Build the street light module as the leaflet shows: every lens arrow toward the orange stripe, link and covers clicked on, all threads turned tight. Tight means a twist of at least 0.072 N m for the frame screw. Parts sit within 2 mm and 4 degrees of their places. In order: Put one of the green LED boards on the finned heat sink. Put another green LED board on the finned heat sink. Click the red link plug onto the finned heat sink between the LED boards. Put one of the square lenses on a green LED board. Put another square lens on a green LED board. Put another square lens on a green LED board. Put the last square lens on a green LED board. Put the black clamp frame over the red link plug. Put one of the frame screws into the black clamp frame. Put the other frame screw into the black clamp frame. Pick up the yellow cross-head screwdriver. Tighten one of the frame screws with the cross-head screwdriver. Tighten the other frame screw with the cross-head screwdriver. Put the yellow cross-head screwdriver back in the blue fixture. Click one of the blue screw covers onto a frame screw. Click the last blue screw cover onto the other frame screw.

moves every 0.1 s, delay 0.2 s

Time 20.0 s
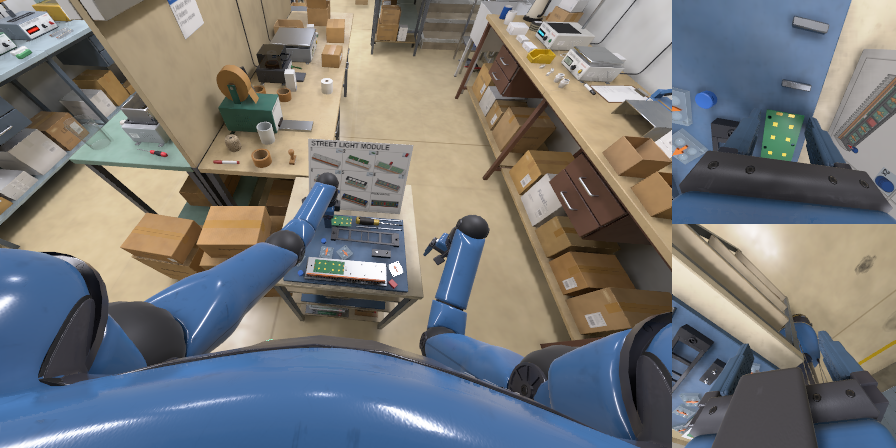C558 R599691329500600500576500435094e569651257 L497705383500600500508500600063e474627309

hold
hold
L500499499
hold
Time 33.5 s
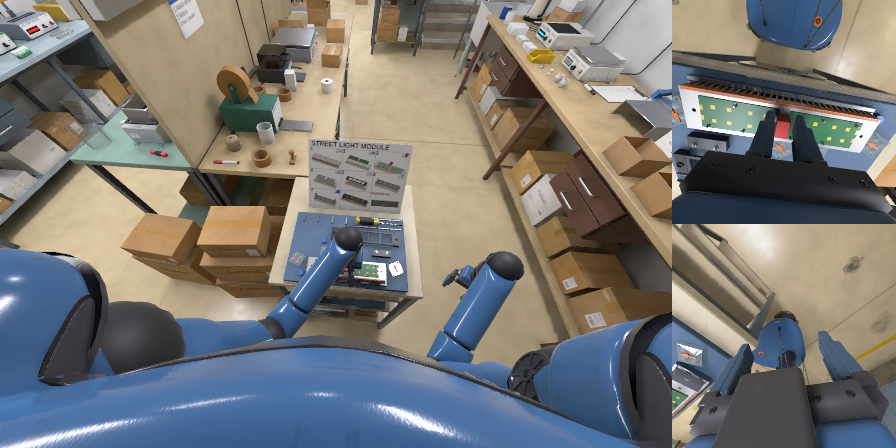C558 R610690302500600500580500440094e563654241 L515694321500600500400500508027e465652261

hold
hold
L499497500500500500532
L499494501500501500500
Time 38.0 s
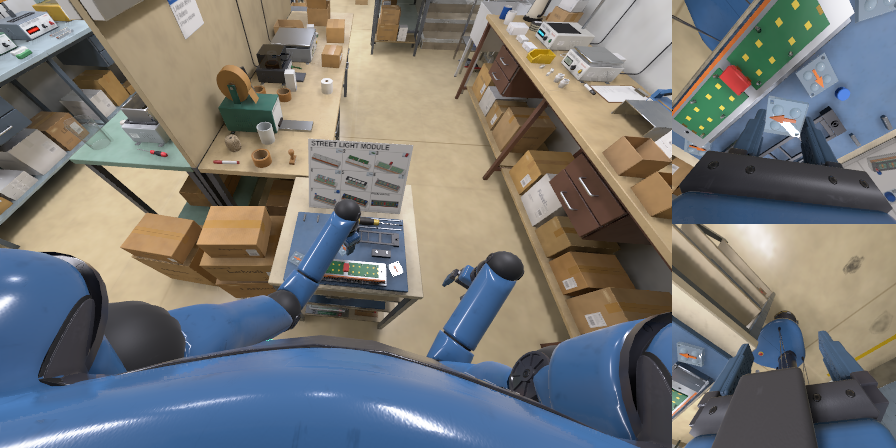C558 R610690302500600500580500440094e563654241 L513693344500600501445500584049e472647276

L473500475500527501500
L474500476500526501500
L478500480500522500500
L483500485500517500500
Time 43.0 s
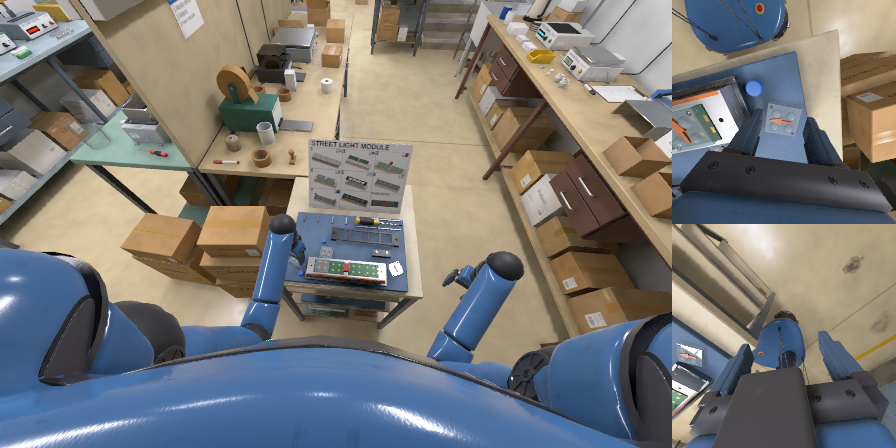C558 R610690302500600500580500440094e563654241 L466702336500600500412500548057e456653257

L501510500
L501512500
L500511500
L500507499
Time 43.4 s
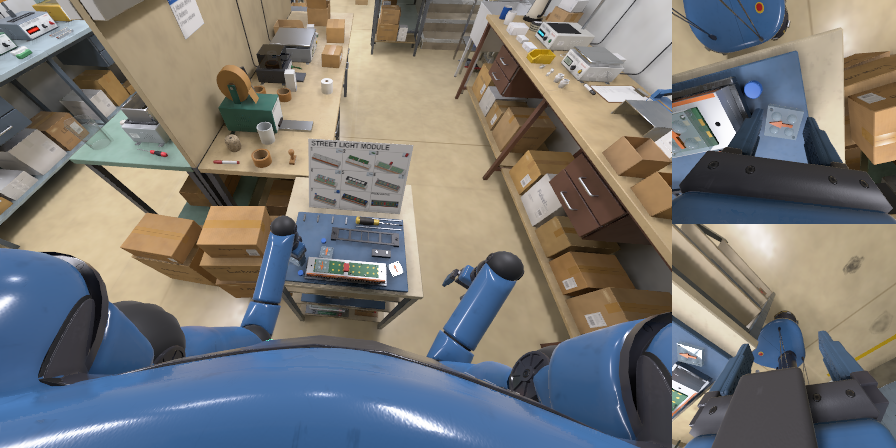C558 R610690302500600500580500440094e563654241 L466705336500600500412500548057e456653257

hold
hold
L500500500500500500481
hold
hold
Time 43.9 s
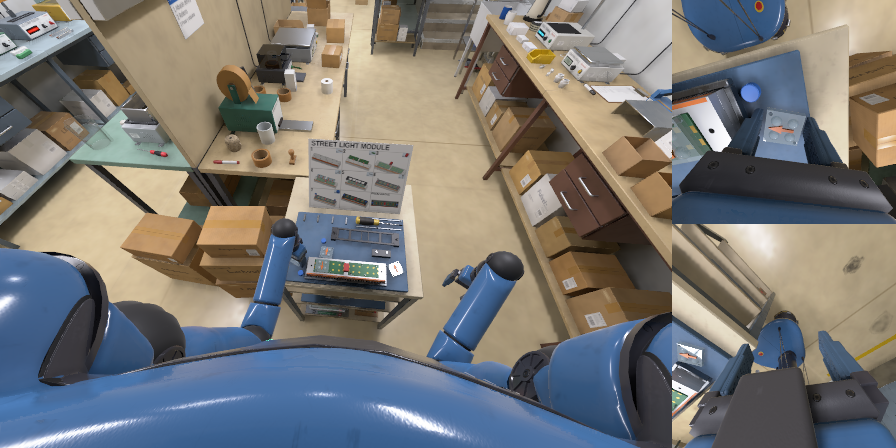C558 R610690302500600500580500440094e563654241 L466707336500600500412500548057e456653257

L500499500
hold
hold
L501489500500501500500
L503477499500503500500
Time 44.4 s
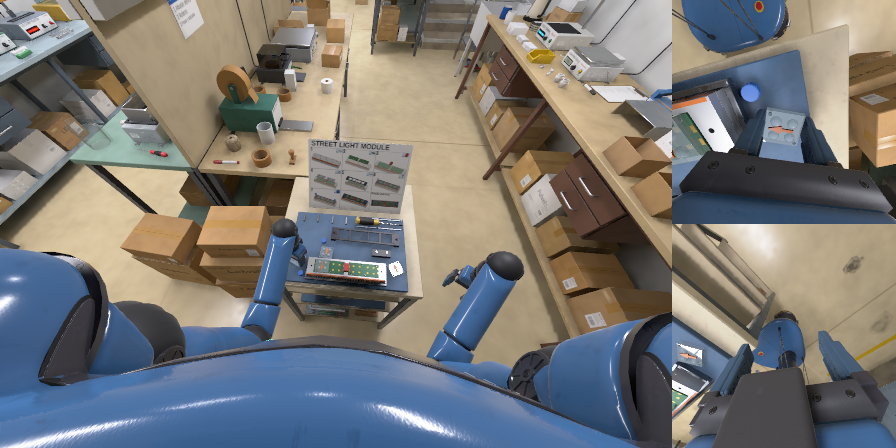C558 R610690302500600500580500440094e563654241 L466707336500600500412500548049e456653257

L510468497500508500500
L517465495500515500500
L526475492500523500500
L535489490500530500500
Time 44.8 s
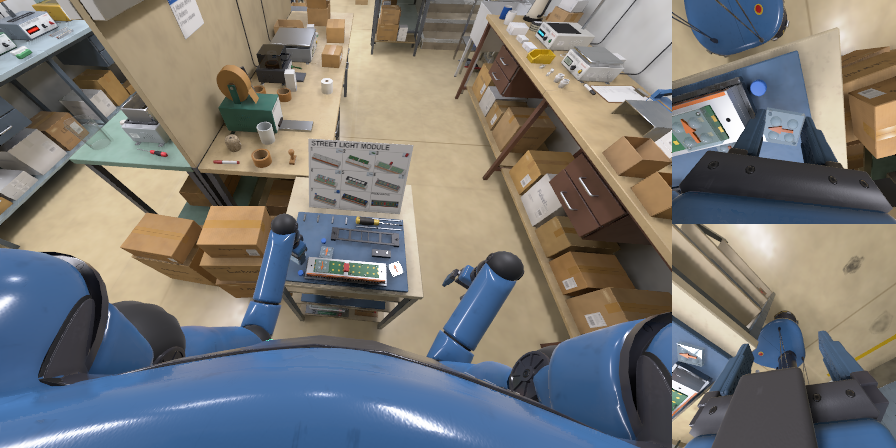C558 R610690302500600500580500440094e563654241 L469699335500600500416500554049e456653257

L544497487500538500500
L548500486499542500500
L545500487499540500500
L539500489500534499500
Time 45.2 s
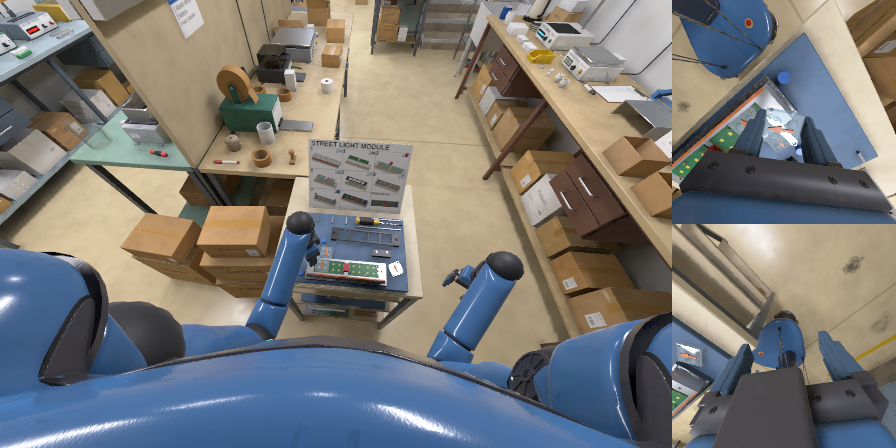C558 R610690302500600500580500440094e563654241 L484692331500600501448499585049e458653258

L530500491500526499500
L521500493500518499500
L511500496500510499500
L504500499500504500500
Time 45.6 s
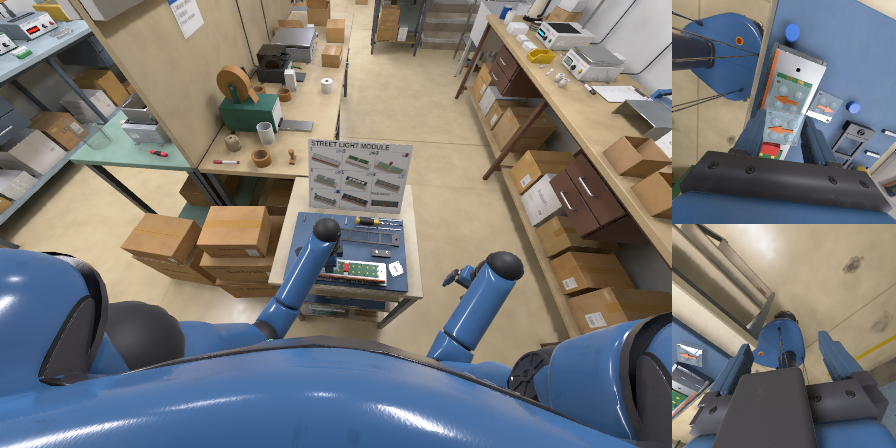C558 R610690302500600500580500440094e563654241 L501692326500600500498500600049e461653259

hold
hold
hold
hold
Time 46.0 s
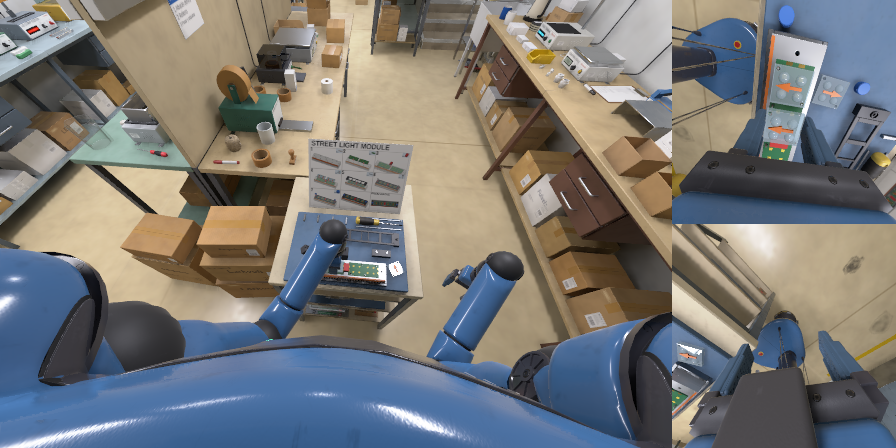C558 R610690302500600500580500440094e563654241 L504692325500600500508500600049e462653260

hold
L500500500
L500501500500501500500
L500504500
L500506500
L500508500
L500508500
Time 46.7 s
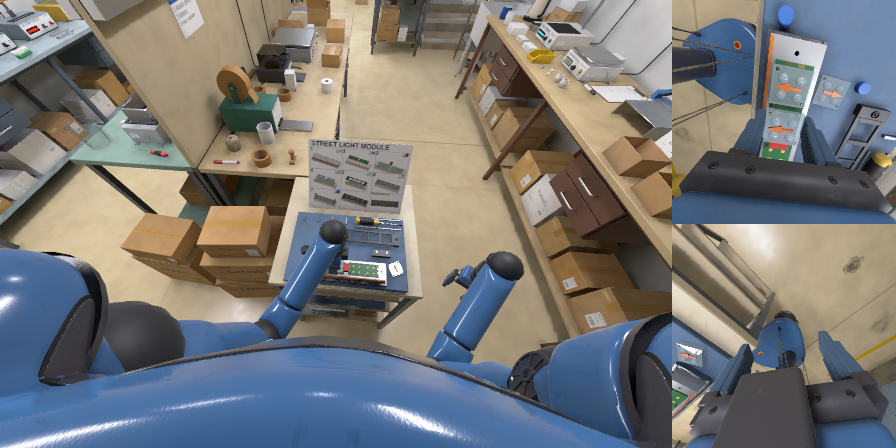C558 R610690302500600500580500440094e563654241 L504693325500600500508500600049e462653260

L500507500
L500505500
hold
hold
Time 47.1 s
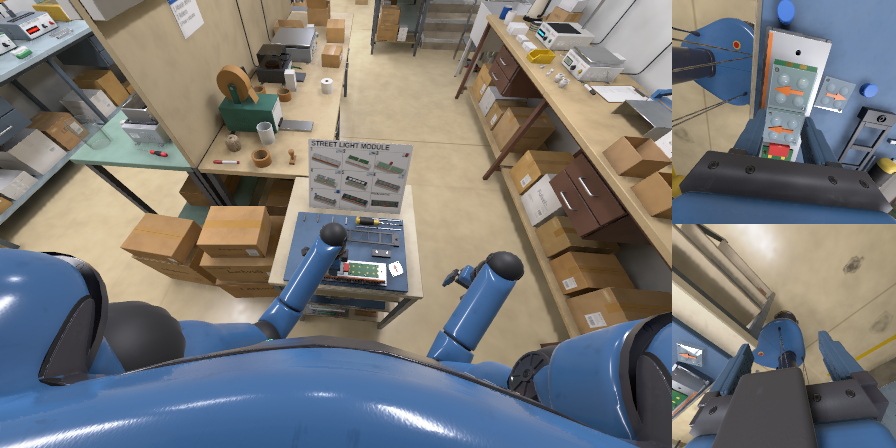C558 R610690302500600500580500440094e563654241 L504696325500600500508500600049e462653259

hold
hold
L500500500500500500510
L500500500500500500508
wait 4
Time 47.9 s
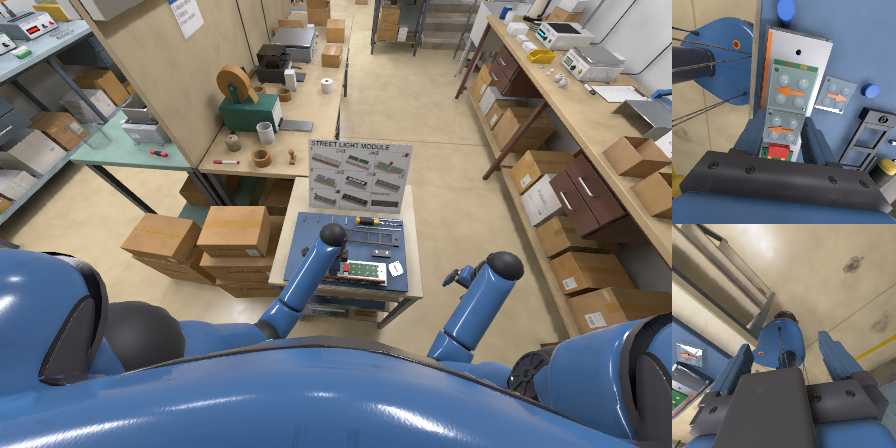C558 R610690302500600500580500440094e563654241 L504697325500600500508500600052e462653259

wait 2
L500492500
L499485500500499500505
L499488503500493500500
L497495506499485500500
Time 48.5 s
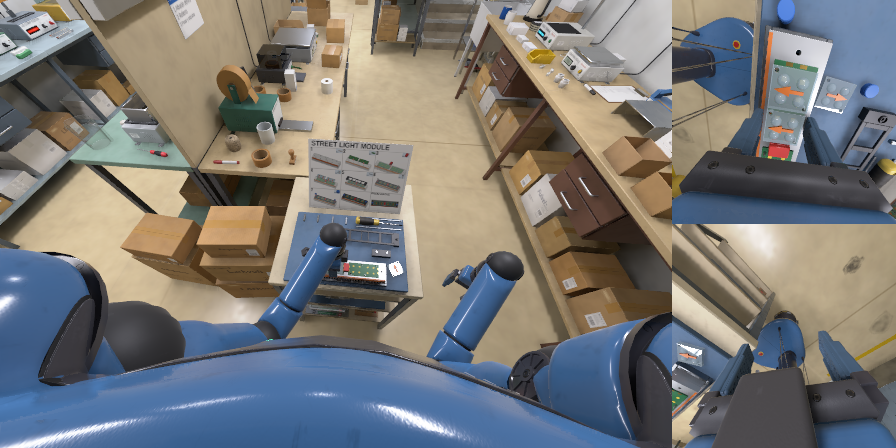C558 R610690302500600500580500440094e563654241 L504696325500600500508500600057e462653259

L495499513500472500500
L493500519500460500500
L491500522500452500500
L490500523500447500500
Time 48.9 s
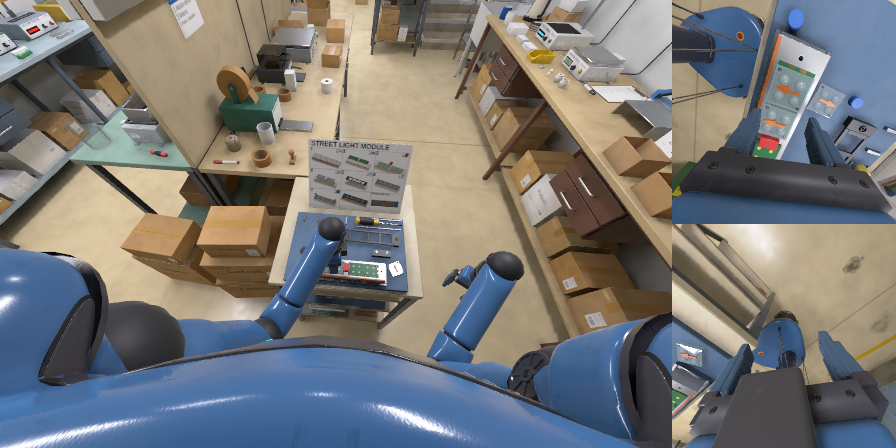C558 R610690302500600500580500440094e563654241 L503692329500600500484500599062e463652262

L491499524500447500500
L491501522500450500500
L493510517500460500500
L495520512500471500500
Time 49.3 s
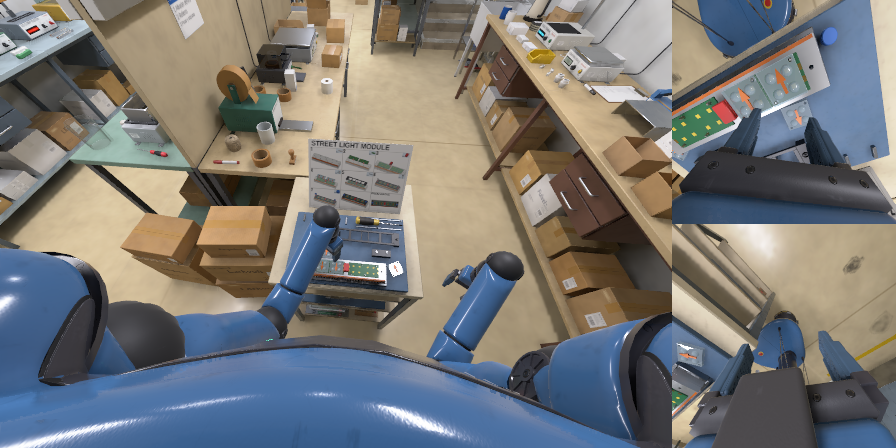C558 R610690302500600500580500440094e563654241 L499692339500600500419500559062e464651269

L497520506500484500500
L499516502
L500509500501499500500
hold
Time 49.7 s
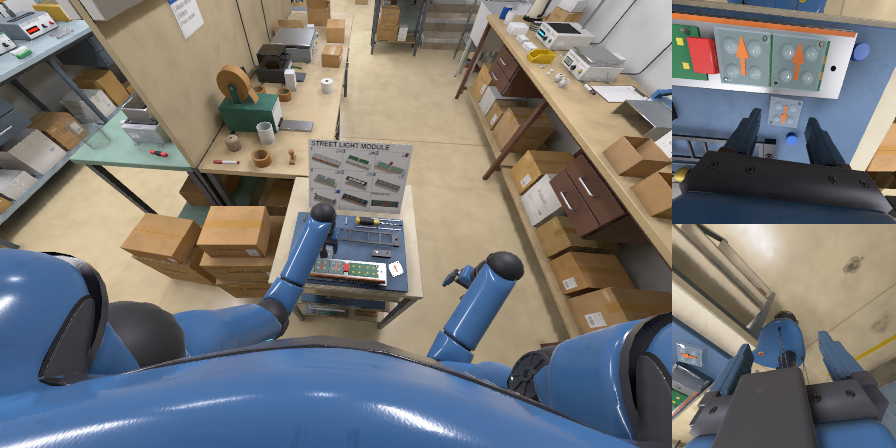C558 R610690302500600500580500440094e563654241 L496699344500600499401501516062e465650272

hold
hold
hold
L499505500
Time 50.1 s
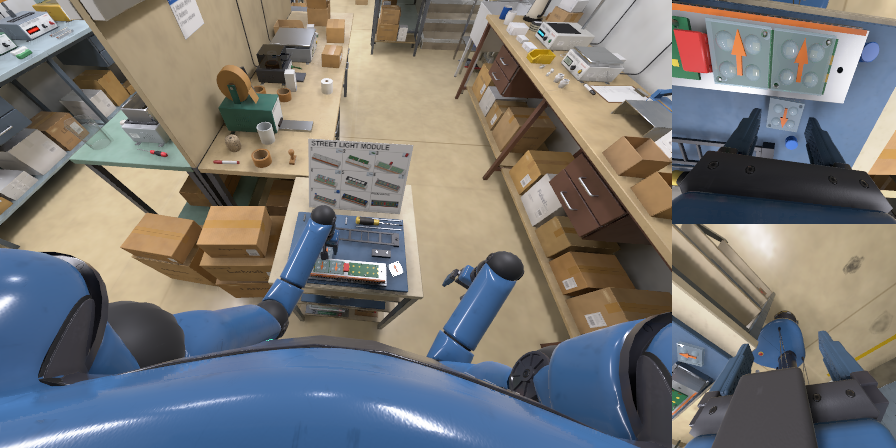C558 R610690302500600500580500440094e563654241 L496702345500600500401500515062e464650271

L499511500500501501500
L500513500
L500511500
L500507500
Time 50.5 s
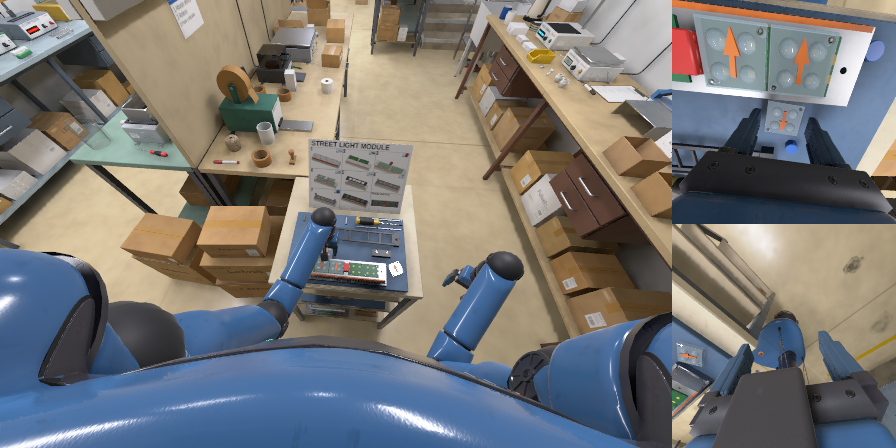C558 R610690302500600500580500440094e563654241 L496705344500600500401500516062e464650271

hold
hold
L500499500500500500476
hold
hold
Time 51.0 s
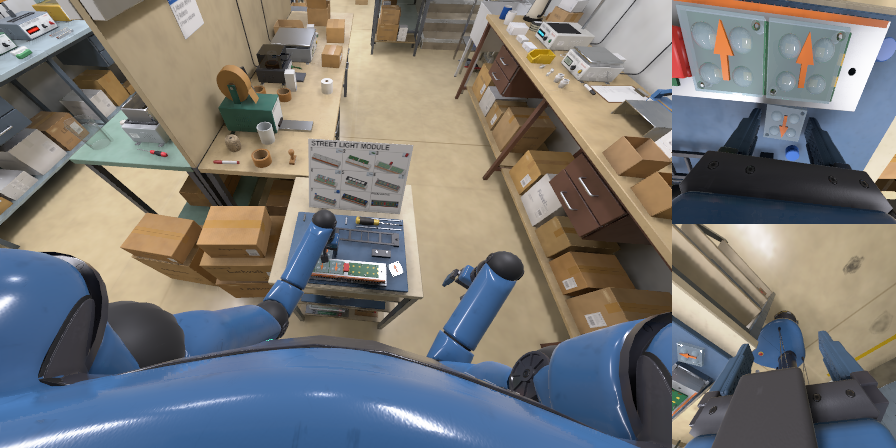C558 R610690302500600500580500440094e563654241 L496707344499600500401499516062e464650271

hold
hold
hold
hold
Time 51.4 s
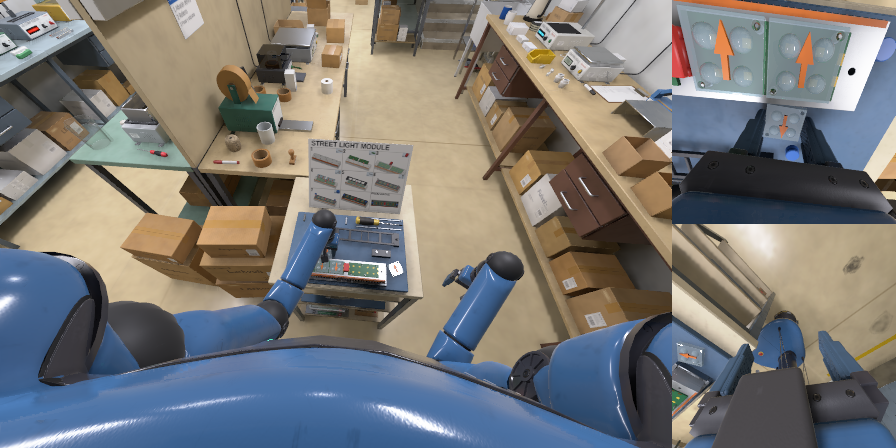C558 R610690302500600500580500440094e563654241 L496707345499600500401499516049e464650271

hold
L500489500
L500478500
L502468499500504500500
L504464497500509500500
L508475495500517500500
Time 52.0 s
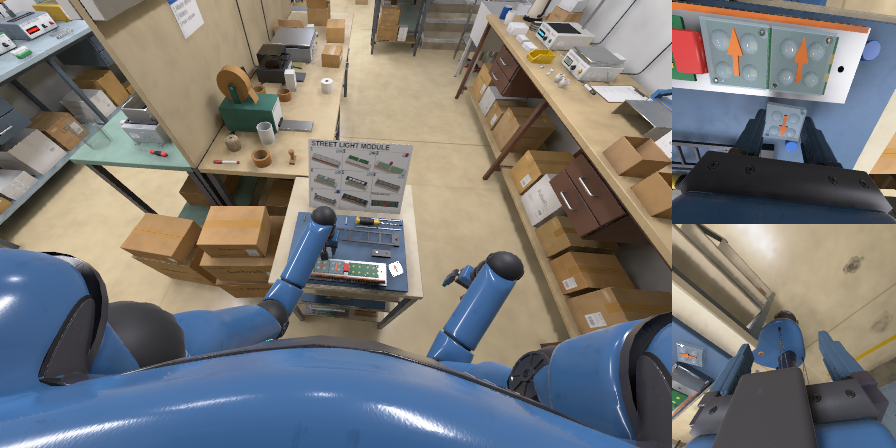C558 R610690302500600500580500440094e563654241 L496701344500600500401500517049e465650271

L512490493499525500500
L516498491499534500500
L520500490500542500500
L523500488500548500500
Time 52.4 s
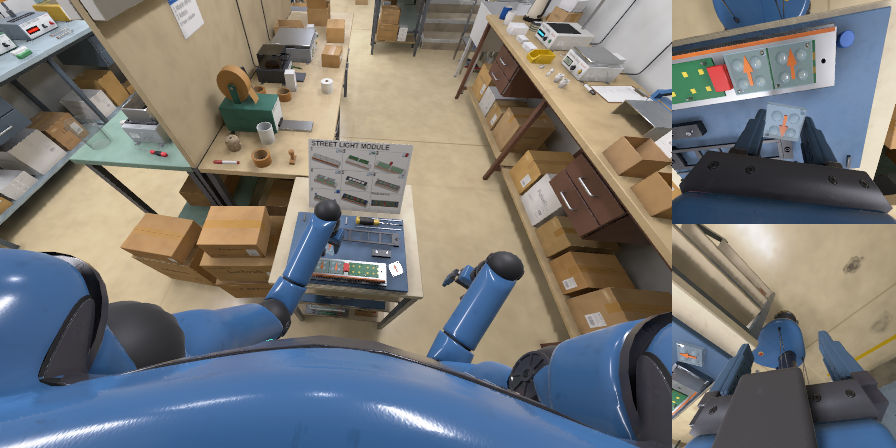C558 R610690302500600500580500440094e563654241 L500692342500600500412500547049e466650272

L524500486500553500500
L525499486500554500500
L525499486499554500500
L525500486499554500500
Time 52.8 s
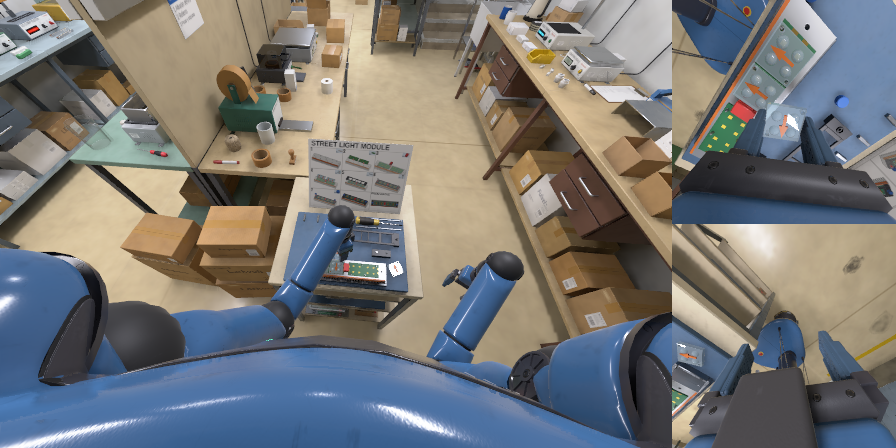C558 R610690302500600500580500440094e563654241 L511692337499600500468500595049e468650271

L525500486500554499500
L525500486500555499500
L525500487500554500500
L524499487500552500500
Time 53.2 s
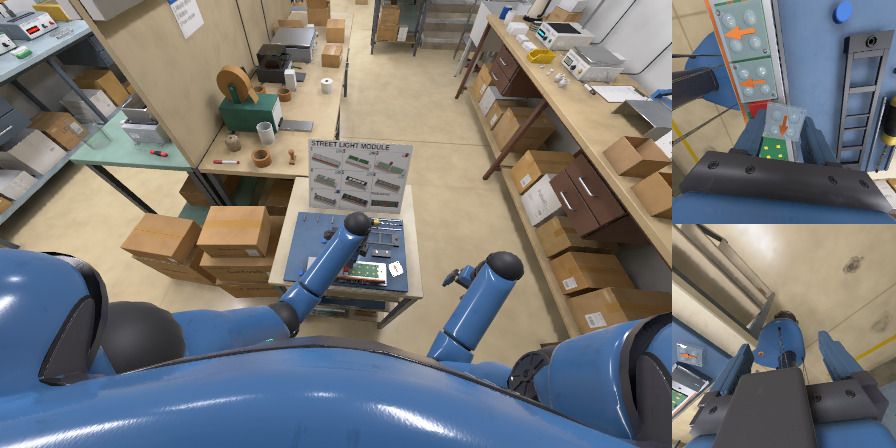C558 R610690302500600500580500440094e563654241 L522692331500600500549500587049e472649270

L523499487500550499500
L520500489500543499500
L515500491500534500500
L511499494499525500500
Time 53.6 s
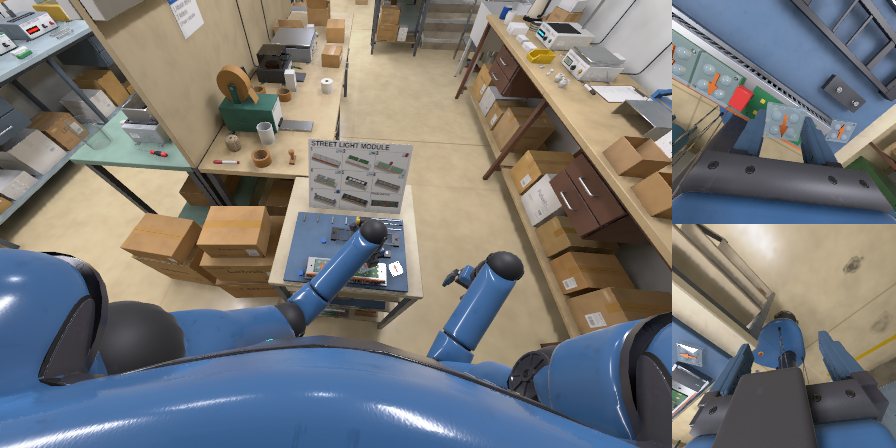C558 R610690302500600500580500440094e563654241 L533692325500600500596500527049e476648270

L507499496499516500500
L504500498500508500500
L501500499500503500500
hold
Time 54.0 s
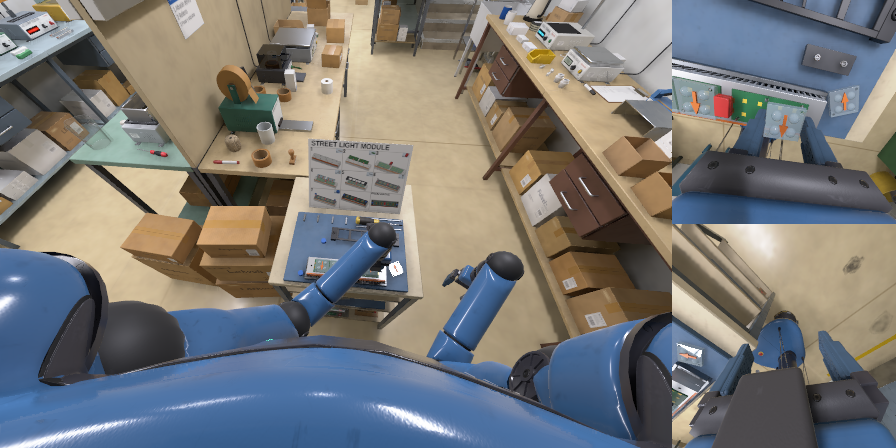C558 R610690302500600500580500440094e563654241 L537692323500600500600500493049e479647270

hold
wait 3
L501500500501501500500
L501502500
L501504500
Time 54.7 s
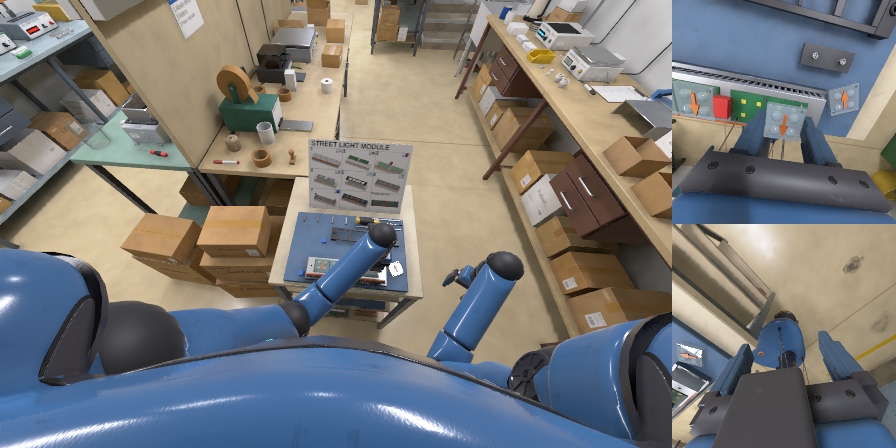C558 R610690302500600500580500440094e563654241 L537692323500600499600500492049e479647270

L500506500
L500507500
L500508500
L500507500
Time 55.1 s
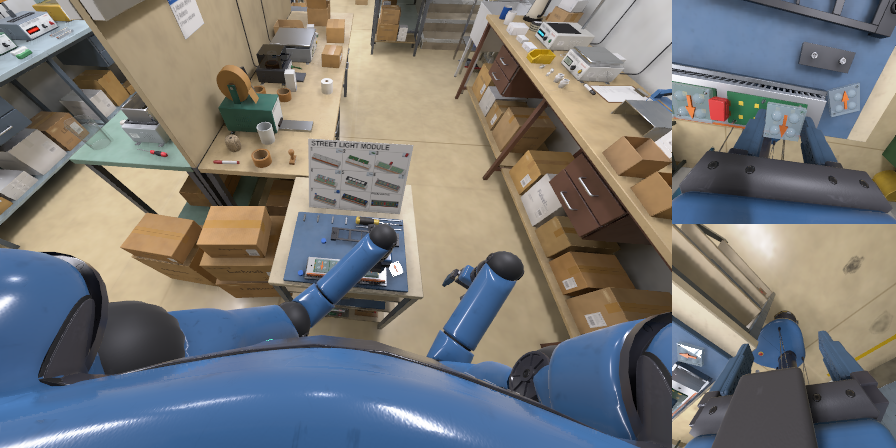C558 R610690302500600500580500440094e563654241 L537694323500600500600500491049e479647270

L500505500
hold
L500502500
hold
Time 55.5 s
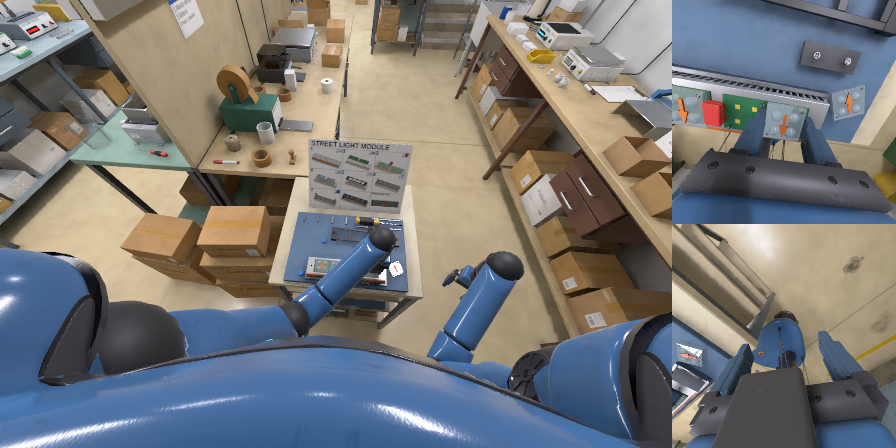C558 R610690302500600500580500440094e563654241 L538697323500600500600500491049e479648270

hold
L500502500500500500510
L500502500500500500508
hold
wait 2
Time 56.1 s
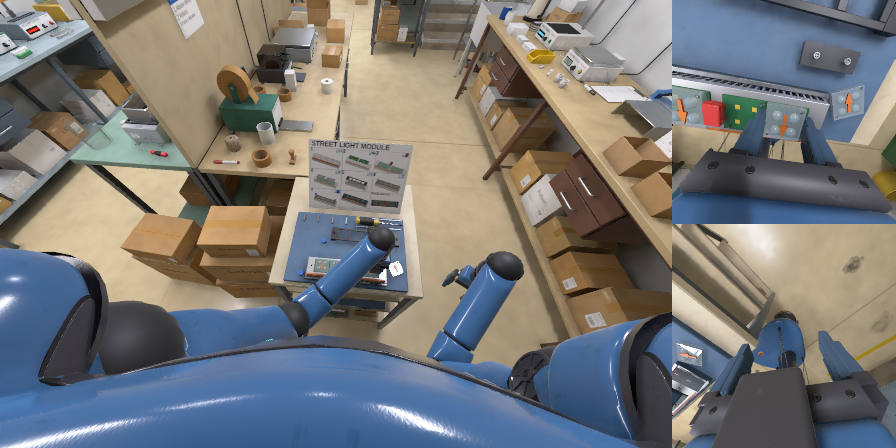C558 R610690302500600500580500440094e563654241 L538697323500600500600500491053e479648270

hold
hold
hold
L500493499
L500486500500499500505
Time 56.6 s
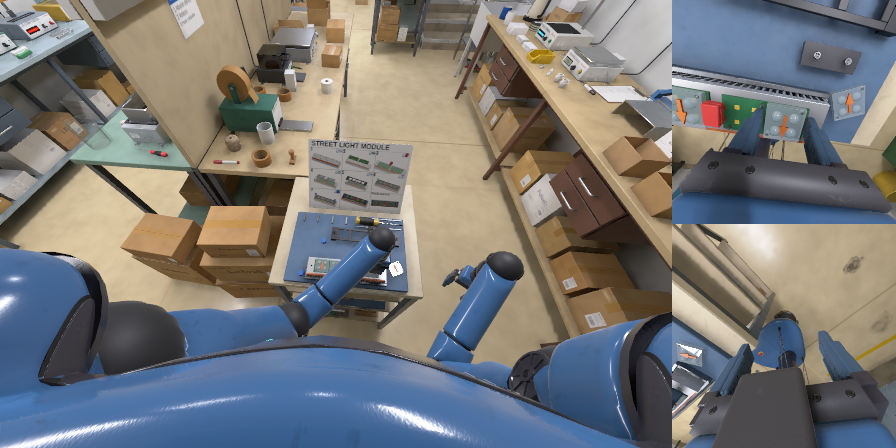C558 R610690302500600500580500440094e563654241 L538697323500600500600500491057e479648270

L503488501500493500500
L507495501500485500500
L513499502500472500500
L518500503500460500500
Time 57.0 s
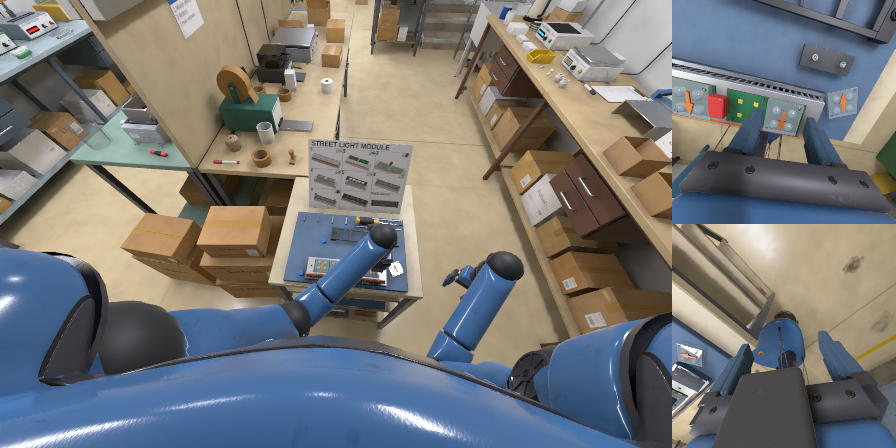C558 R610690302500600500580500440094e563654241 L538693323500600500600500499057e479647270

L522499504500452500500
L523499505500447500500
L524499505500445499500
L524500504500446499500
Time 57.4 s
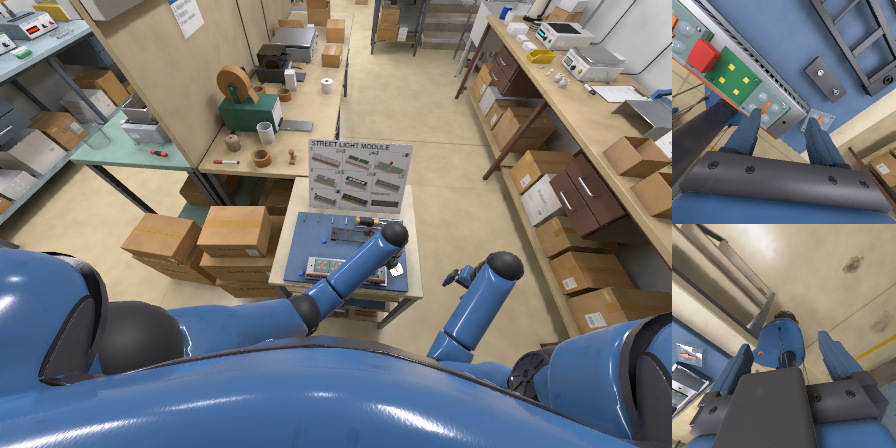C558 R610690302500600500580500440094e563654241 L547693325500600500581500559062e485644273

L524500504500446500500
L523500504500447500500
L520505504501454499500
L515512503500464499500
